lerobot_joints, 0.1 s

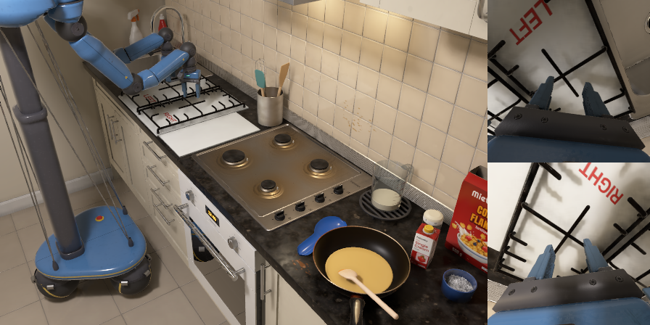R joints -10 29 80 0 -109 -35, 593 -126 93, 0 0 -100, -71 71 0, 56. L joints -10 30 79 0 -109 -35, 600 127 96, 0 0 -100, 70 71 0, 56. Torso joints 789. Base. Camera -324 -2039 1066, 45 71 -55, 84 -54 -2
{"right_j1.pos": -9.8, "right_j2.pos": 29.2, "right_j3.pos": 80.4, "right_j4.pos": 0.2, "right_j5.pos": -109.5, "right_j6.pos": -35.1, "right_grip.pos": 60, "left_j1.pos": -9.7, "left_j2.pos": 30.5, "left_j3.pos": 78.8, "left_j4.pos": -0.1, "left_j5.pos": -109.2, "left_j6.pos": -35.1, "left_grip.pos": 60, "t1.pos": 788.9, "forward.pos": 0.0, "left.pos": 0.0, "turn_left.pos": 0.0}

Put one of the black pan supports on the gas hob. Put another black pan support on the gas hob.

{"right_j1.pos": -9.7, "right_j2.pos": 28.7, "right_j3.pos": 80.5, "right_j4.pos": 0.2, "right_j5.pos": -109.0, "right_j6.pos": -35.2, "right_grip.pos": 60, "left_j1.pos": -9.9, "left_j2.pos": 30.0, "left_j3.pos": 78.8, "left_j4.pos": -0.2, "left_j5.pos": -108.7, "left_j6.pos": -35.1, "left_grip.pos": 60, "t1.pos": 788.7, "forward.pos": 0.1, "left.pos": 0.1, "turn_left.pos": 0.0}
